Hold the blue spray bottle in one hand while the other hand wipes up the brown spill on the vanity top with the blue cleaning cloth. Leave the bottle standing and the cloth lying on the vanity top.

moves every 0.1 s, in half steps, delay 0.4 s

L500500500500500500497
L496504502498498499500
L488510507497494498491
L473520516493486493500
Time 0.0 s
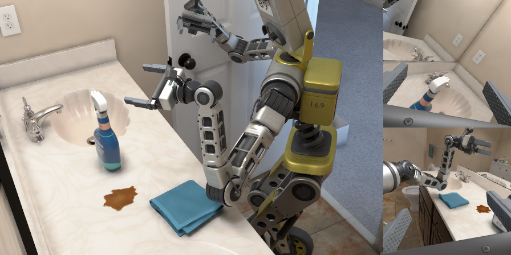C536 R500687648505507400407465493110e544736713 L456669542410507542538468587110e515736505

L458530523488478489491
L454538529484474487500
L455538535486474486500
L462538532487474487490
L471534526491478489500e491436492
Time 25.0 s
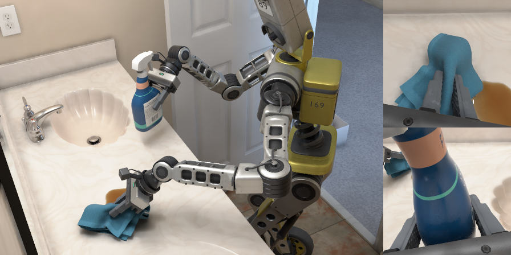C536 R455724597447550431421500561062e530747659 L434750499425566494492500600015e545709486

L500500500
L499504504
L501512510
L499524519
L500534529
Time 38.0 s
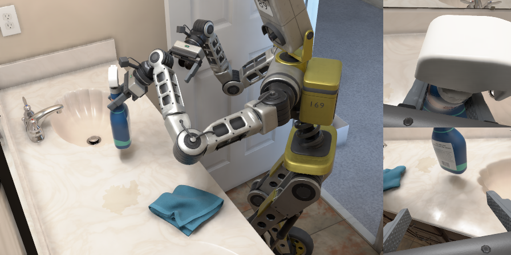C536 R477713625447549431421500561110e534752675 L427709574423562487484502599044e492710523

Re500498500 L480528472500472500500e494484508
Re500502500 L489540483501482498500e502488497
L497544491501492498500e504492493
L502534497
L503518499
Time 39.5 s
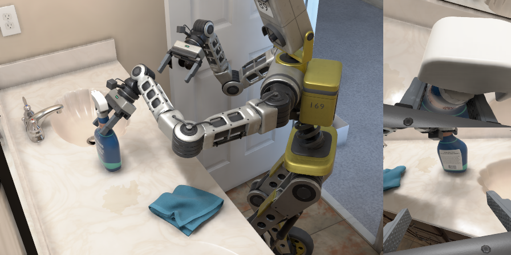C536 R477713625447549431421500561110e534752674 L419724563433562460451502587064e491706524

L519496511
L538492523e500486500
L554488534500500500503e498466506
L565480539e498454511
L569474541499500497516e497454515
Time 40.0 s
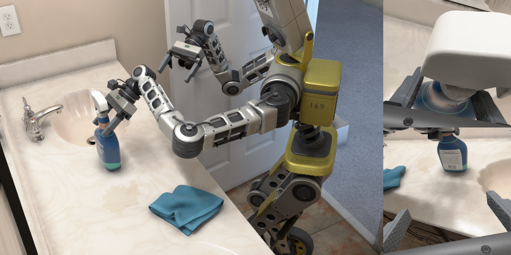C536 R477713625447549431421500561110e534752674 L421723564433562460451502587064e491706524

L565462539e496454521
L559456534500500500505e498450521
L543462526e501452520
L526476515e504462512
L513488506e503480507
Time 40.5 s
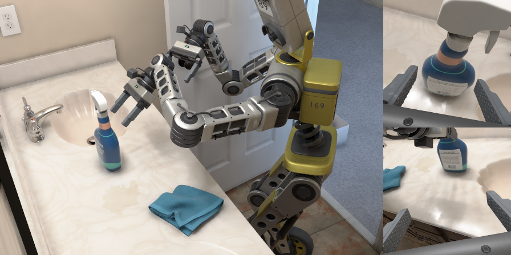C536 R477713625447549431421500561110e534752675 L438717574433563460451502587083e490695527

Le502492501
hold
hold
hold
hold
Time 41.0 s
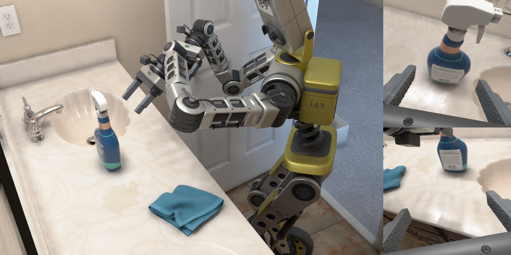C536 R477713625447549431421500561110e534752675 L444711578433562461451502587088e491687529

L497500501
hold
hold
hold
hold
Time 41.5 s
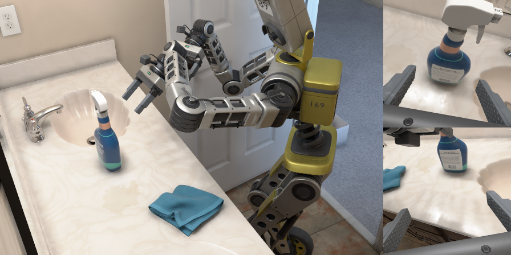C536 R477713625447549431421500561110e534752675 L444711578433563461451502587088e491687529

hold
hold
hold
hold
hold
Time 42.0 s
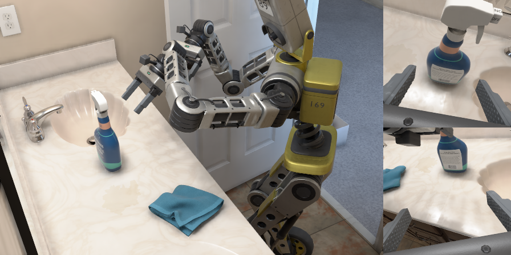C536 R477713625447549431421500561110e534752675 L444711578433563461451502587088e491687529

hold
hold
hold
hold
hold
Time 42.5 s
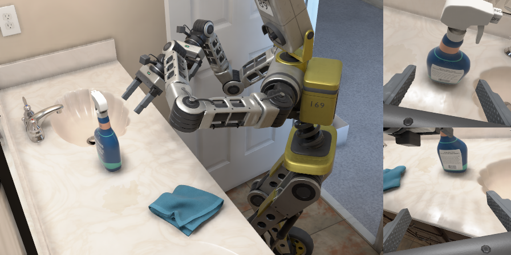C536 R477713625447549431421500561110e534752675 L444711578433563461451502587088e491687529

hold
hold
hold
hold
hold
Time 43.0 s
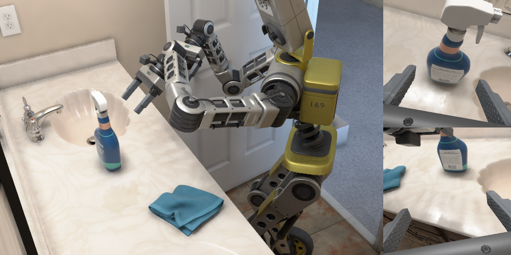C536 R477713625447549431421500561110e534751675 L444711578433563461451502587088e491687529

done
